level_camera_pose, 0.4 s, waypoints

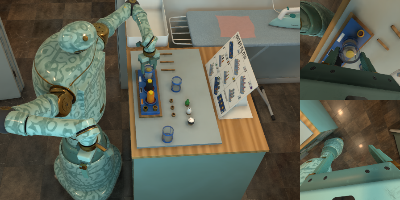R -184 1195 691, 0 100 0, -28 0 -96, 110. L 35 1428 1425, 0 100 0, 87 0 50, 63. Base. Camera 2427, 2 77 64, 100 -3 0
R454799423500600500472500404110 L509857606500600500587500550063 B500500500

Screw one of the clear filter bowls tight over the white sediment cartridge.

L509857606500600501507499600063
